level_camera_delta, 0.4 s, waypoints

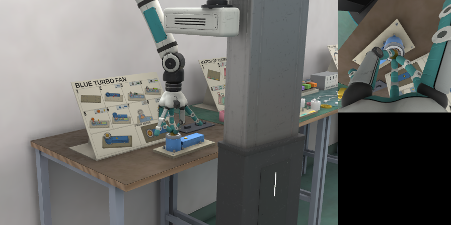R 17 428 1492, 0 100 0, -68 0 73, 11, tips 0 -14 146, 113 -37 129, 7 9 144, -8 12 146, -110 -36 132. Base. Camera 518, 0 24 97, 100 -1 0

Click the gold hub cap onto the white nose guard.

R502493500500500499506t500497502i500500500m502503503r500500500l496499496 B500500500
